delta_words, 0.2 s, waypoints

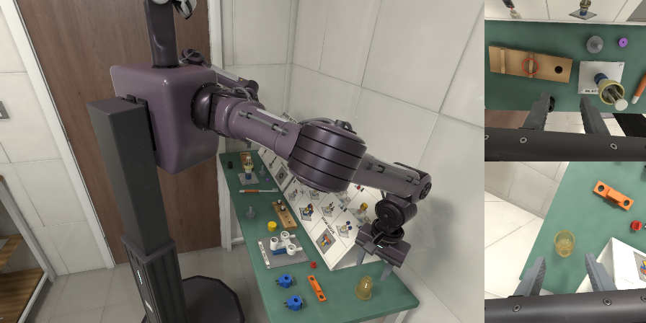R 355 582 442, 0 100 1, -70 -1 72, 54. L 31 543 1161, -4 100 -1, 17 -1 -99, 41. Base. Camera 701, 0 49 87, 100 0 0

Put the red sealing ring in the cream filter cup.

R near 1 tipaway 0 L left 1 down 25 away 43 tipaway 1 cw 2 tipright 1 open 13 B500500500
